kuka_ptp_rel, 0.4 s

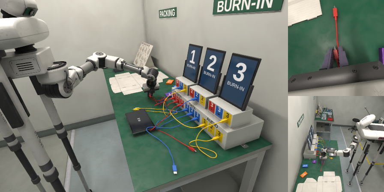R joints -60 97 108 96 -71 -89 -127, 756 237 20, 1 50 -87, 100 -4 0, 16. Torso joints 609. Base. Camera 456 -784 546, 22 87 -45, 95 -29 -10

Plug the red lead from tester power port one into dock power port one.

PTP_REL {A1 0.27, A2 0.34, A3 0.17, A4 0.25, A5 -0.39, A6 0.05, A7 -0.44}
GRIP(15.3)
SET_torso({t1 -1.0})
